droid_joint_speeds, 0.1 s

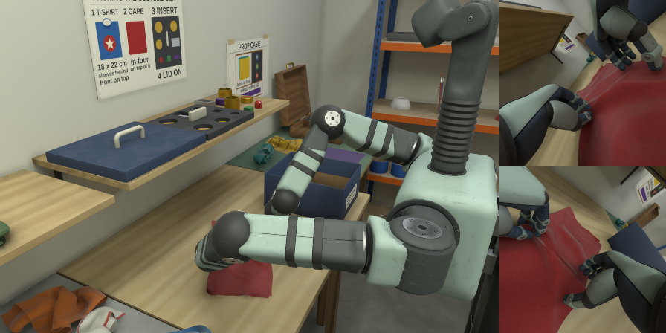R joints 115 -16 41 94 68 -5 68, 492 -65 26, 6 4 -100, 57 -82 0, 50, tips 12 8 105, 18 70 105, 3 71 105, -11 71 102. L joints 94 21 41 77 -21 -10 -73, 587 -3 19, 13 -43 -90, -48 76 -43, 0, tips 14 -38 102, 18 -49 106, 3 -48 105, -10 -43 103. Torso joints 688. Base. Camera 55 798 693, 45 -81 -39, -87 -48 0

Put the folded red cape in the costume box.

[-0.01, -0.02, -0.01, -0.03, 0.00, 0.00, 0.00, 0.38, 0.000, 0.000, 0.000, 0.000, 0.000, 0.000, 0.000, 0.000, 0.000, 0.000, 0.000, 0.000, 0.00, 0.00, 0.00, 0.00, 0.00, 0.00, 0.00, 1.00, 0.000, 0.000, 0.000, 0.000, 0.000, 0.000, 0.000, 0.000, 0.000, 0.000, 0.000, 0.000, 0.000, 0.000, 0.000, 0.00]
